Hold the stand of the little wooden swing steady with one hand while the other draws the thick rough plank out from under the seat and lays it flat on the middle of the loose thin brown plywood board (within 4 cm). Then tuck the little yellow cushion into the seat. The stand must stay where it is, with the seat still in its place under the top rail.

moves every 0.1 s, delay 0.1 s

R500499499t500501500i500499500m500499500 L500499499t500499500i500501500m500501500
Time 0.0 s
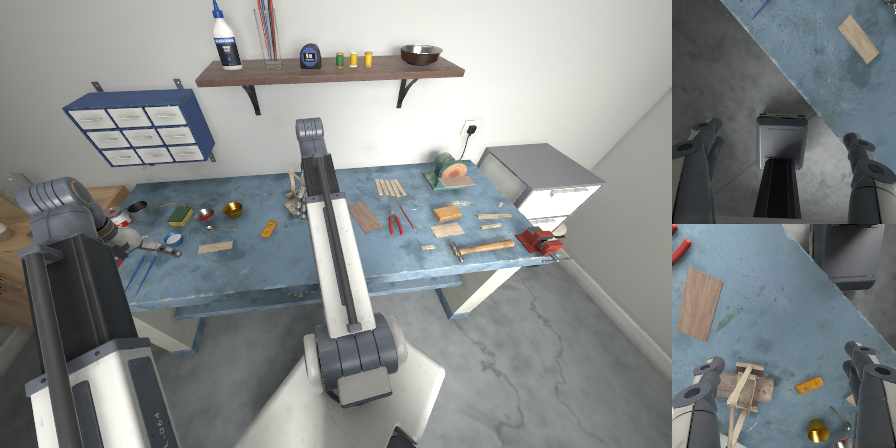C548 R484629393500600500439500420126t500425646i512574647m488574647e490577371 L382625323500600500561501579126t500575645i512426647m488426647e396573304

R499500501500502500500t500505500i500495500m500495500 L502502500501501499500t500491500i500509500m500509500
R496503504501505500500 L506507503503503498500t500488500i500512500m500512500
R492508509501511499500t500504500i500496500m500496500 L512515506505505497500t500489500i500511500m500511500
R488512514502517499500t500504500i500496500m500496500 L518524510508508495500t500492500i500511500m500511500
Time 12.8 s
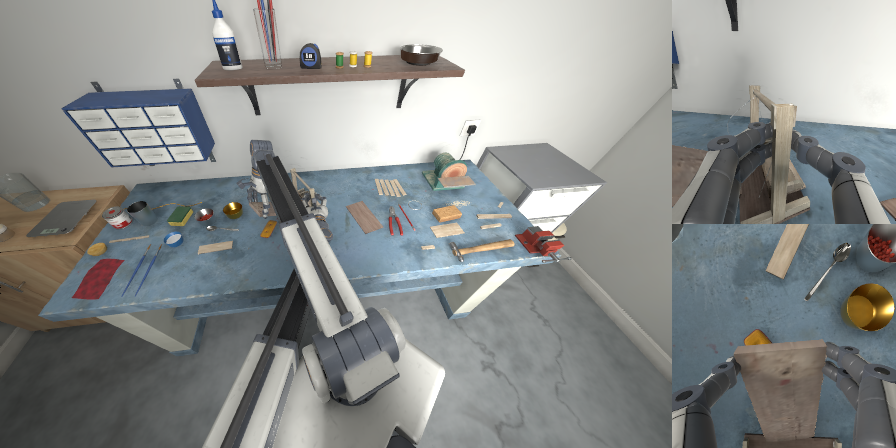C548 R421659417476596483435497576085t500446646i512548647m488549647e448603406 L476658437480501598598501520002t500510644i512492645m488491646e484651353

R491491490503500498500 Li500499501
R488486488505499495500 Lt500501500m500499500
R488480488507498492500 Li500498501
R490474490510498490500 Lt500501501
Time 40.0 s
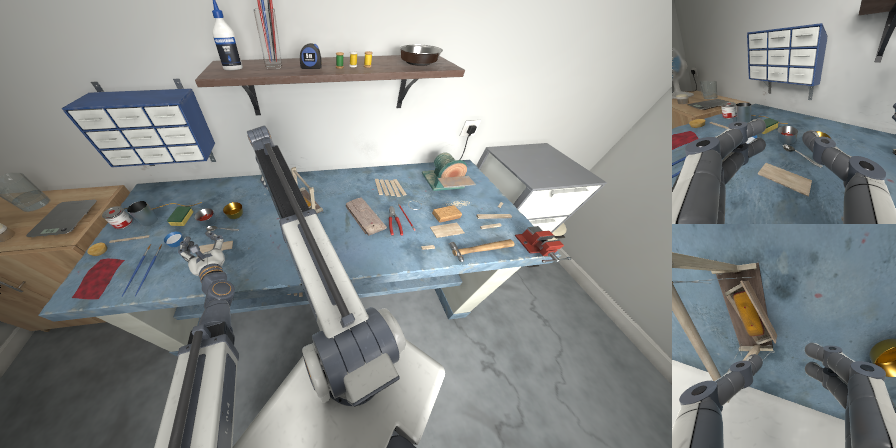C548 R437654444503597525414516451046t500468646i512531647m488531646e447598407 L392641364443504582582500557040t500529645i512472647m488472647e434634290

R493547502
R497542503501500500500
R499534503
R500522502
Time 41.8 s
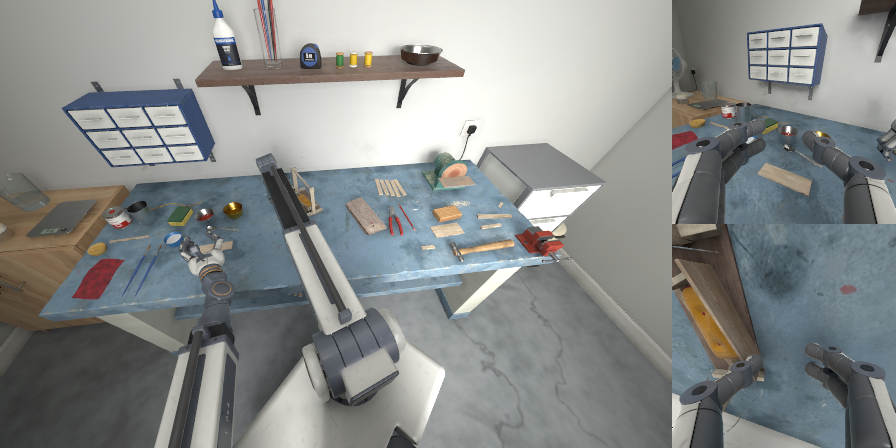C548 R440677451504596528414518452046t500468646i512531647m488531646e449618412 L392641364443504582582500557040t500529645i512472647m488472647e434634290

R506498505
R504498503
R502498501
hold
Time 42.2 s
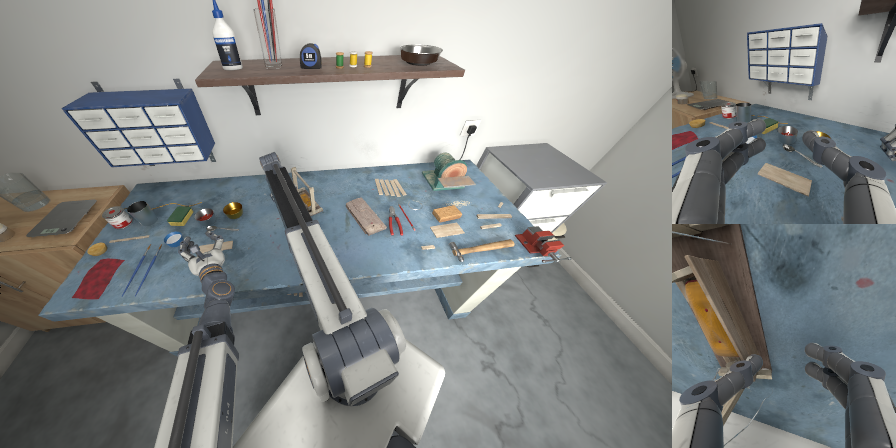C548 R441677453504596528414517452046t500468646i512531647m488531646e450618414 L392641364443504582582500557040t500529645i512472647m488472647e434634290

hold
R498496496
R495493491
R491487484499500499500
R490480478498500499500
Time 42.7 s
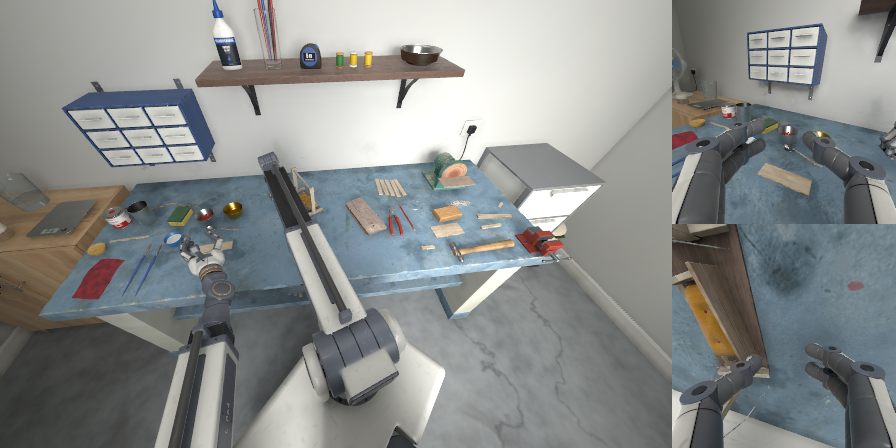C548 R439674450504596528414518452046t500468646i512531647m488531646e448616411 L392641364443504582582500557040t500529645i512472647m488472647e434634290

R491471471497501500500
R494465466496501500500
R496463465496500500500
R497464468496500500500
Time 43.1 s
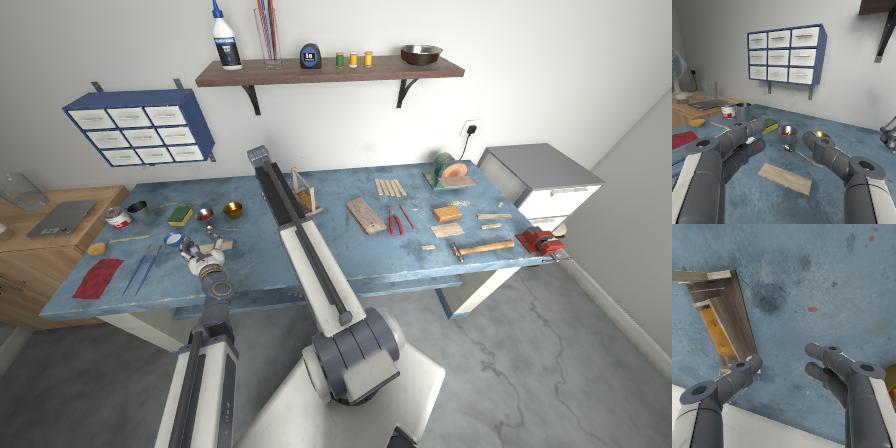C548 R437661436505597523414515452046t500468646i512531647m488531646e446604401 L392641364443504582582500557040t500529645i512472647m488472647e434634290

R499472475496501500500
R499481483
R499490492
R500496497
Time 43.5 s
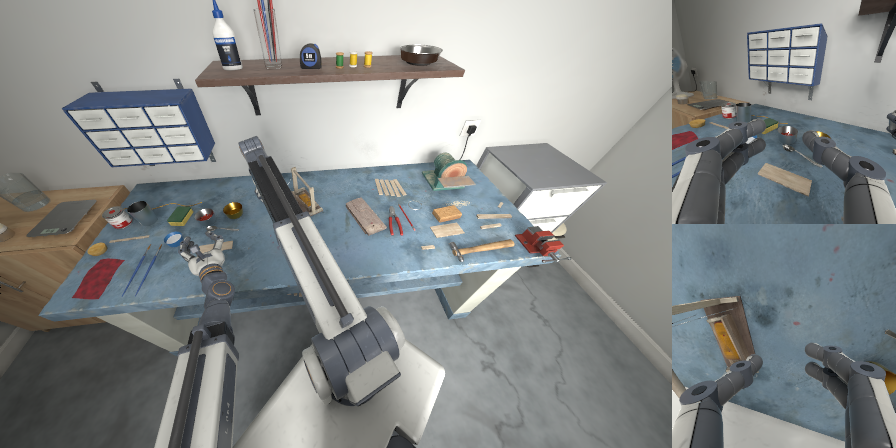C548 R436653429505598520414514452046t500468646i512531647m488531646e446596396 L392641364443504582582500557040t500529645i512472647m488472647e434634290

hold
hold
hold
hold
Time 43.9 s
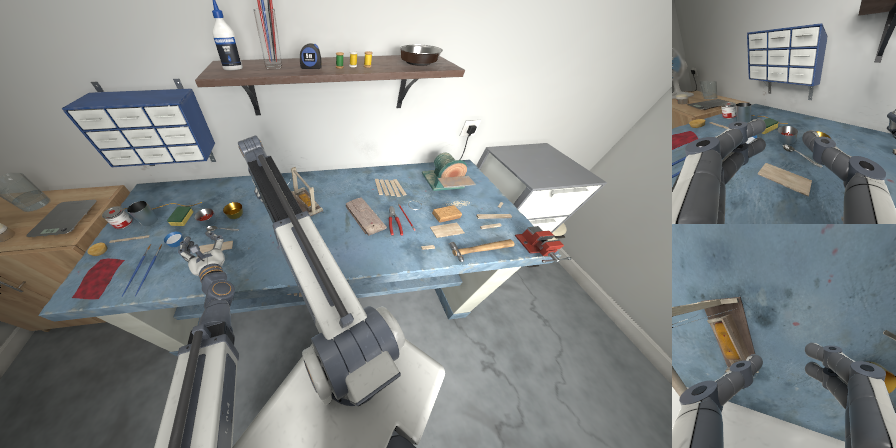C548 R436653429505598519414514452046t500468646i512531647m488531646e446596396 L392641364443504582582500557040t500529645i512472647m488472647e434634290

hold
hold
hold
hold
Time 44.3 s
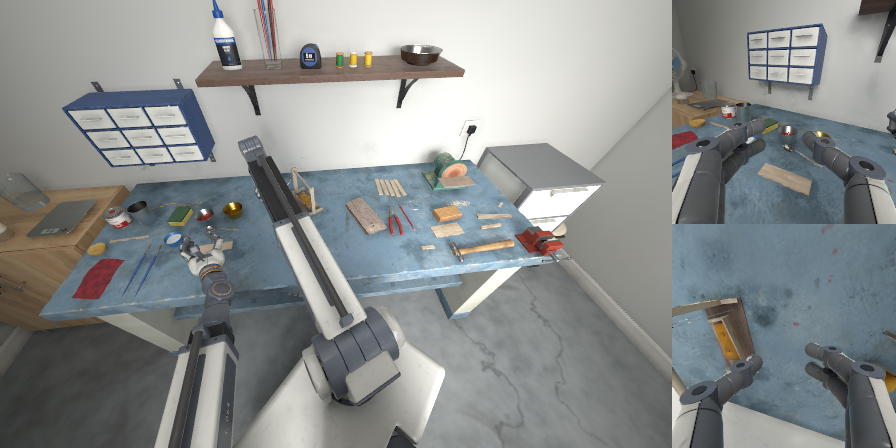C548 R436653429505598519414514452046t500468646i512531647m488531646e446596396 L392641364443504582582500557040t500529645i512472647m488472647e434634290

done
